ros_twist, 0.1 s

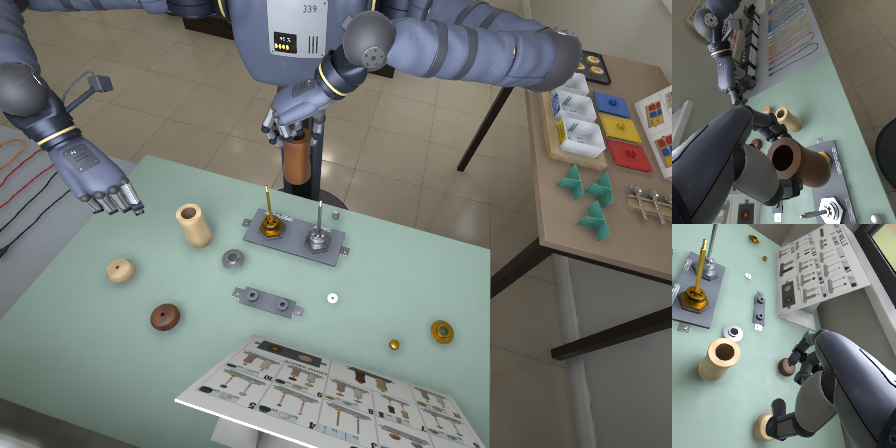R 471 -302 192, 0 0 -100, 65 76 0, 29, tips 16 16 107, 16 78 107, 6 43 74, -10 40 66, -21 39 59. L 376 10 289, -1 0 -100, 0 100 0, 44, tips 15 -17 124, 24 -76 125, 6 -76 125, -10 -42 56, -22 -42 51. Base. Camera 847 41 711, -55 8 -83, 1 100 9

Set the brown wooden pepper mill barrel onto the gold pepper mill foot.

right_twist: {linear: {x: 0.000, y: 0.000, z: 0.000}, angular: {x: 0.00, y: 0.00, z: 0.00}}
right_gripper: {position: 0.029}
right_thumb: {thumb_x: 0.000, thumb_y: 0.000, thumb_z: 0.000}
right_index: {index_x: 0.000, index_y: 0.000, index_z: 0.000}
right_middle: {middle_x: 0.000, middle_y: 0.000, middle_z: 0.000}
right_ring: {ring_x: 0.000, ring_y: 0.000, ring_z: 0.000}
right_little: {little_x: 0.000, little_y: 0.000, little_z: 0.000}
left_twist: {linear: {x: 0.068, y: -0.144, z: 0.031}, angular: {x: 0.00, y: 0.00, z: 0.00}}
left_gripper: {position: 0.029}
left_thumb: {thumb_x: 0.000, thumb_y: 0.000, thumb_z: 0.000}
left_index: {index_x: 0.000, index_y: 0.000, index_z: 0.000}
left_middle: {middle_x: 0.000, middle_y: 0.000, middle_z: 0.000}
left_ring: {ring_x: 0.000, ring_y: 0.000, ring_z: 0.000}
left_little: {little_x: 0.000, little_y: 0.000, little_z: 0.000}
cmd_vel: {linear: {x: 0.000, y: 0.000}, angular: {z: 0.00}}
